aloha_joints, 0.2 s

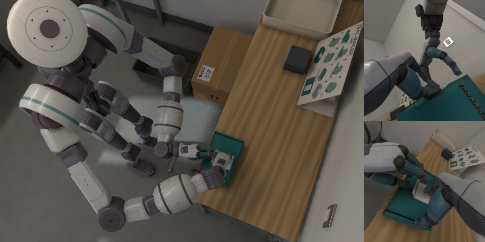R joints 53 34 -56 92 73 -69 -43, 644 -67 880, 4 -10 -99, 9 99 -9, 83, tips 21 6 153, 30 109 154, 5 111 155. L joints 35 19 -80 96 -73 -97 95, 590 -23 901, 86 31 -40, -38 -13 -92, 17, tips 21 -30 153, 24 -79 155, 9 -55 87. Torso joints 562. Base. Camera 783 -402 2535, -23 28 -93, 91 39 -11
[0.617, 0.326, -1.403, 1.684, -1.272, -1.691, 1.649, 0.14, 0.021, -0.030, 0.153, 0.024, -0.079, 0.155, 0.009, -0.055, 0.087, 0.927, 0.596, -0.979, 1.610, 1.272, -1.204, -0.752, 0.70, 0.021, 0.006, 0.153, 0.030, 0.109, 0.154, 0.005, 0.111, 0.155, 0.562, 0.000, 0.000, 0.000]

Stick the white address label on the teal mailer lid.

[0.619, 0.326, -1.402, 1.687, -1.273, -1.691, 1.646, 0.12, 0.021, -0.032, 0.152, 0.024, -0.079, 0.155, 0.009, -0.054, 0.092, 0.929, 0.594, -0.986, 1.609, 1.258, -1.208, -0.747, 0.70, 0.020, 0.007, 0.153, 0.030, 0.110, 0.154, 0.005, 0.111, 0.155, 0.562, 0.000, 0.000, 0.000]
